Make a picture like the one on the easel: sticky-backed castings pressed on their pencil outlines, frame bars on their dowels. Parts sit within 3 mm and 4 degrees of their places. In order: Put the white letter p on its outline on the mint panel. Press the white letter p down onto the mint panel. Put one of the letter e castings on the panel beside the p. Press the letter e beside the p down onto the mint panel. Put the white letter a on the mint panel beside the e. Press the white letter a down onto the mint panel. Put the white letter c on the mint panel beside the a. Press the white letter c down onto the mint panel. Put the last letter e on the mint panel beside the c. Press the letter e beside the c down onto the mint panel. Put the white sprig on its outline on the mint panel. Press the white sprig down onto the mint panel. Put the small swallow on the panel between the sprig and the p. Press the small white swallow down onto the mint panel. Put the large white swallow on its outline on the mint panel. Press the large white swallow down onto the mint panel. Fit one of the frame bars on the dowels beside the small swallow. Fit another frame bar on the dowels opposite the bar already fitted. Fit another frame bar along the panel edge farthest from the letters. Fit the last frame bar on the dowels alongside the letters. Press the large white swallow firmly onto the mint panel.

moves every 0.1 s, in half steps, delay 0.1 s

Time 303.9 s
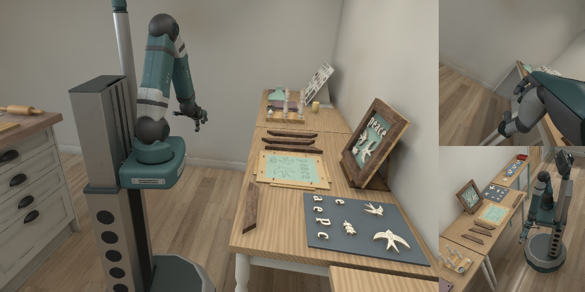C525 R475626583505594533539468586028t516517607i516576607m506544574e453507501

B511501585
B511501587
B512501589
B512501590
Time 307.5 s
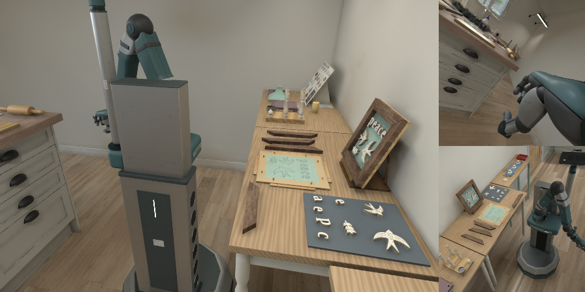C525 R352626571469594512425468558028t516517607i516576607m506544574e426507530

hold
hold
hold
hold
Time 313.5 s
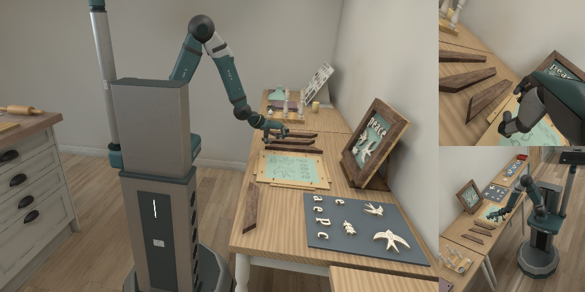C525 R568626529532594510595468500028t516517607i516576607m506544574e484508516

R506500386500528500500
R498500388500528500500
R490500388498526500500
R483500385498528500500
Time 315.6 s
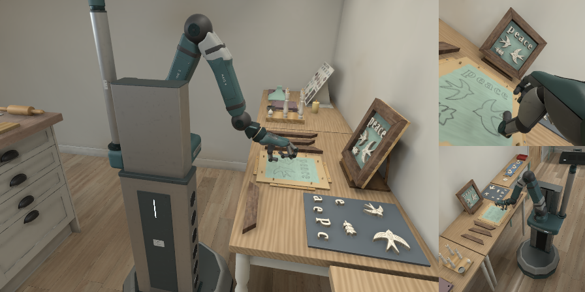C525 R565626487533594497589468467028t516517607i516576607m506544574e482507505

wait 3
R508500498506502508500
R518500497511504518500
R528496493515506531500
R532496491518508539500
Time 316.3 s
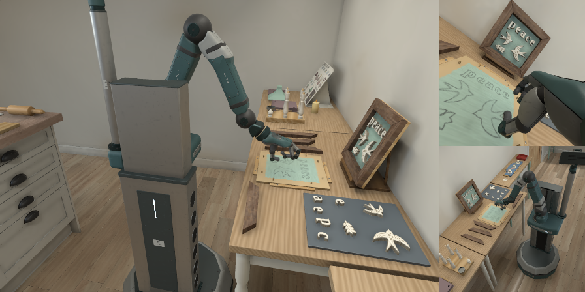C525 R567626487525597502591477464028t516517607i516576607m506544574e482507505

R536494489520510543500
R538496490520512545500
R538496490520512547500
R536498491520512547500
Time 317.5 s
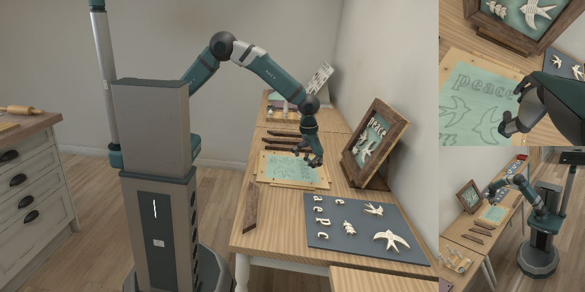C525 R581625484462587531573549452028t516517607i516576607m506544574e503520499

hold
R500500496498490498500
R500500490496480498500
R503500482492468496500
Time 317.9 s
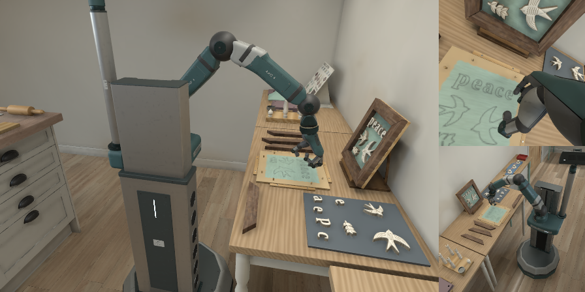C525 R581625483461588529575548455028t516517607i516576607m506544574e504520499

R503502476490460494500
R503502474488454494500
R501502474486454493500
R503500476486454493500
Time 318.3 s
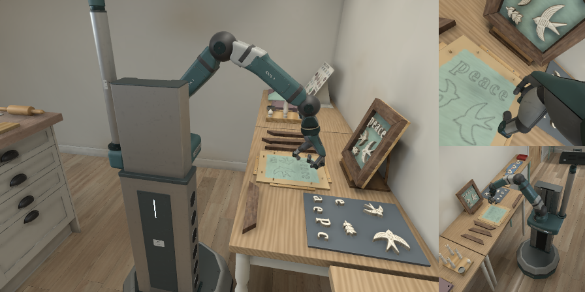C525 R581625478459591511587542476028t516517607i516576607m506544574e503521498

R503500476486454493500
R501502476484454493500
R501502476484458493500
R501500482488468496500
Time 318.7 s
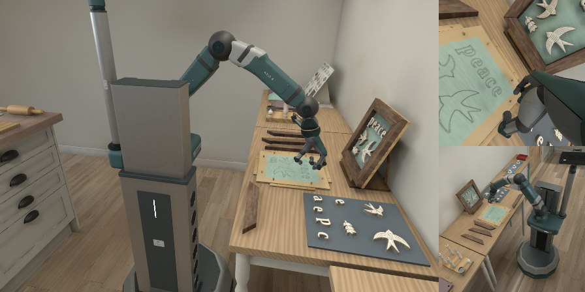C525 R582625472464592489593537501028t516517607i516576607m506544574e503520497

R500500488492480498500
R500500494496490500500
R500500496498496500500
hold
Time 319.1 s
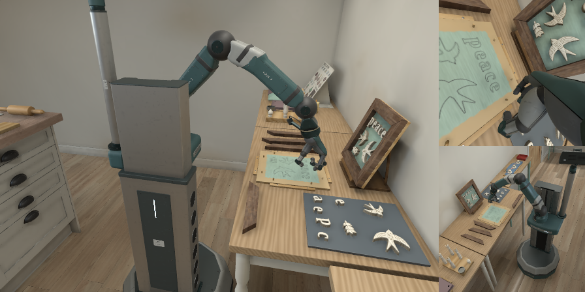C525 R582625469467592479593536511028t516517607i516576607m506544574e502520497

hold
hold
R509504514502508492500t500499500i500502500
R521510531503516484500
R534516549507524474500
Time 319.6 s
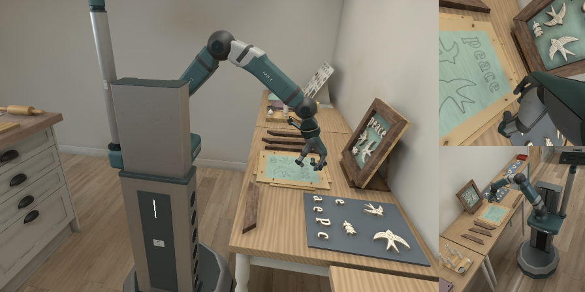C525 R583626470468593480593534510028t516517607i516576607m506544574e502520497

R542520562511530466500
R547522568513532463500
R545520566515528465500
R534518551515522473500
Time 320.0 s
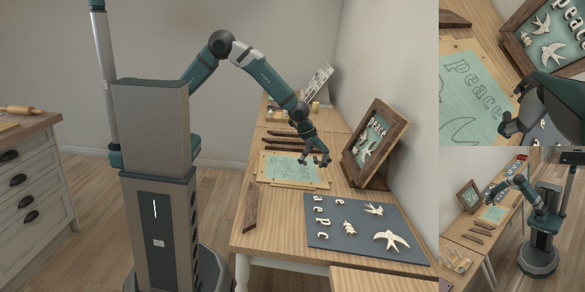C525 R592630482486599491599514493029t516516607i516578607m506544574e503519501

R523512535511516480500
R511506518506508490500
R506500508502502496500
R502500502
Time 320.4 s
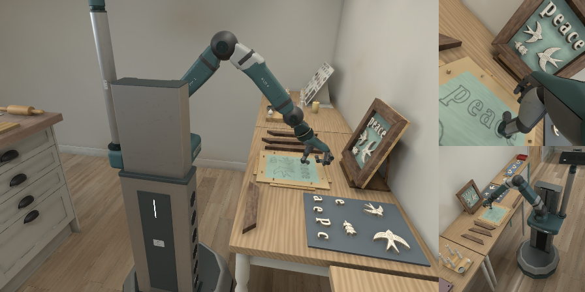C525 R597632490500600500598500481029t516516607i516578607m506544574e505520503

hold
hold
B494500500
B485500501
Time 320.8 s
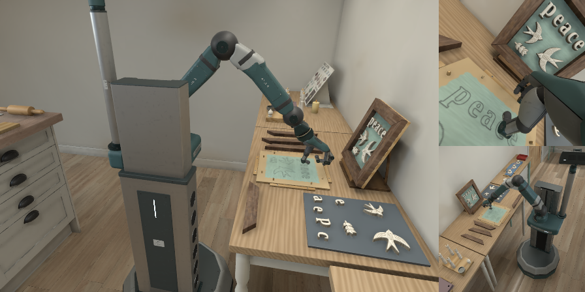C525 R598632490500600500598500481029t516516607i516578607m506544574e505520503

B473500502
B462500504
B452500505
B444500505
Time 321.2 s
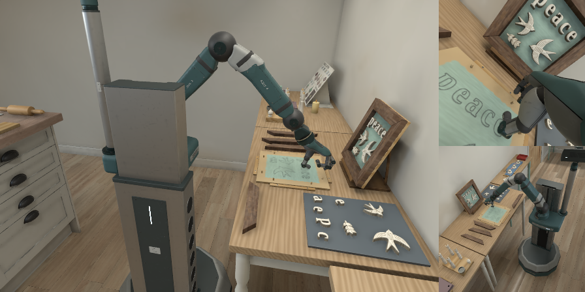C525 R595633479500600500598500482029t516516607i516578607m506544574e502520494

B438499505
B433499506
B430499505
B428500503
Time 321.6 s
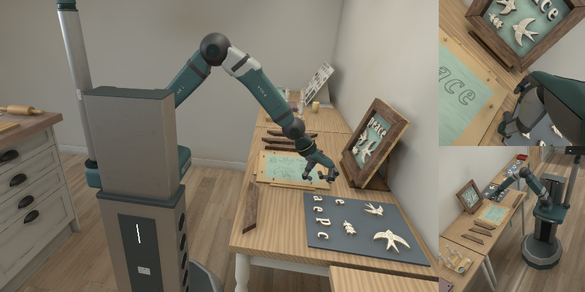C525 R589632452500600500599500484029t516516607i516578607m506544574e495520464

B429500504
B432500505
B437499505
B443500504
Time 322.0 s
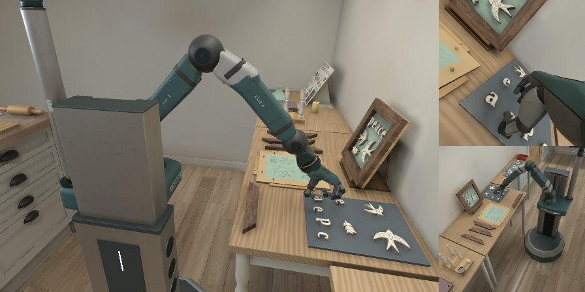C525 R584632429500600500599500485029t516516607i516578607m506544574e491520443

B451500502
B461500502
B472500503
B483500501
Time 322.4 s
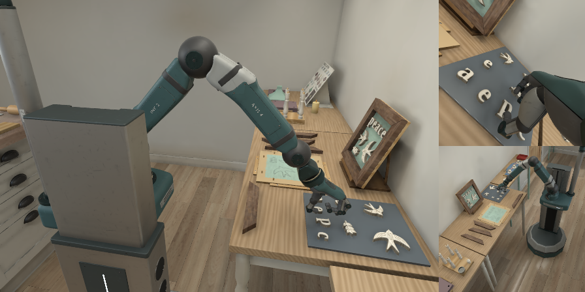C525 R580632412500600500599500485029t516516607i516578607m506544574e487520424

hold
hold
hold
hold
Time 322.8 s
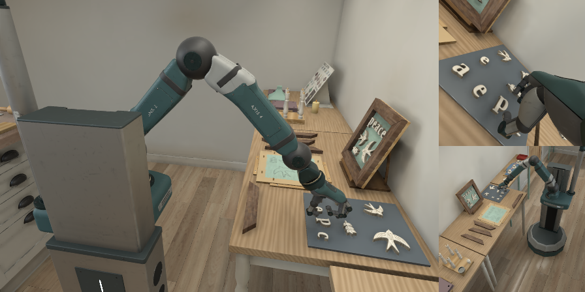C525 R580632410500600500599500486029t516516607i516578607m506544574e486520420

hold
hold
hold
R499508508500498500500
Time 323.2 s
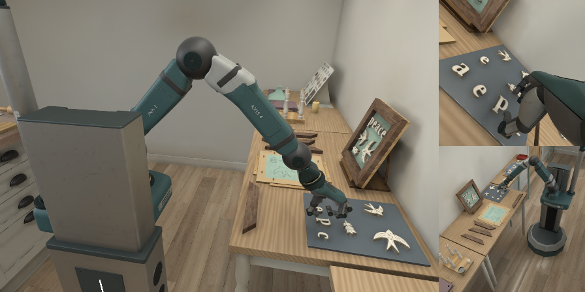C525 R580632410500600500599500485029t516516607i516578607m506544574e486520420

R499518514
R499528514500498500500
R497530508
R498528504
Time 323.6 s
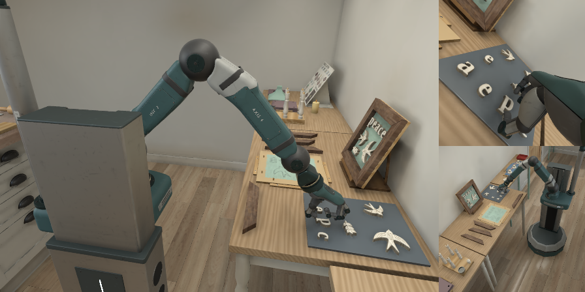C525 R579637412500600500599500487029t516516607i516578607m506544574e488522420

R500524502
R500516500
hold
hold
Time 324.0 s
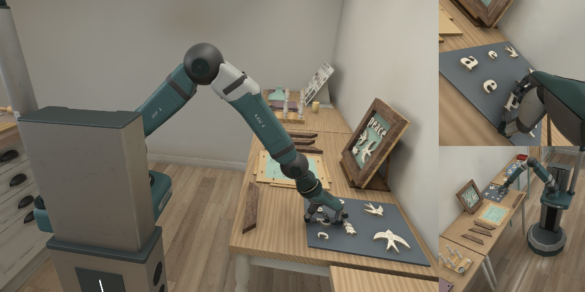C525 R579640412500600500599500487029t516516607i516578607m506544574e490524420

Rt500505499i500495500
hold
hold
Rt500499500i500495500
Rt500501500i500498499
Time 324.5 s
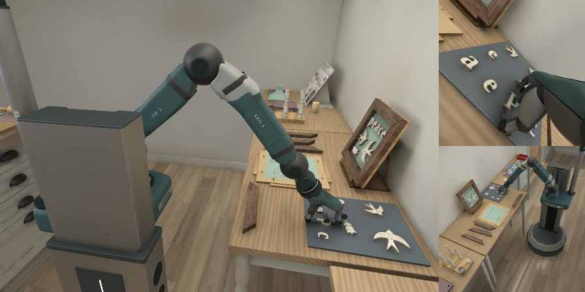C525 R579641412500600500599500487023t516520606i516574607m506544574e490524420

Rt501505499i501495498m500500497
Rt501509498i501494497
Ri501494498m500500497
Rt501509498i501492498m500500497
